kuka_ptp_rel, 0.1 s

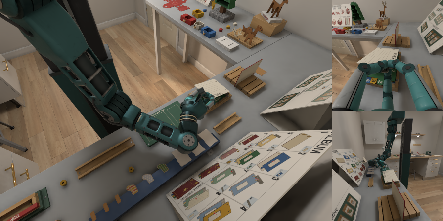R joints -46 12 69 96 -106 28, 171 437 88, -45 86 -26, 80 26 -54, 0, tips 0 -6 151, 5 3 152, -8 5 151. Torso joints 727. Base. Camera 507 119 607, -53 21 -82, 37 93 -1

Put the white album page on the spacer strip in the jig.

PTP_REL {A1 -0.07, A2 0.23, A3 -0.98, A4 -0.21, A5 -0.01, A6 -0.77}
GRIP(42.1)
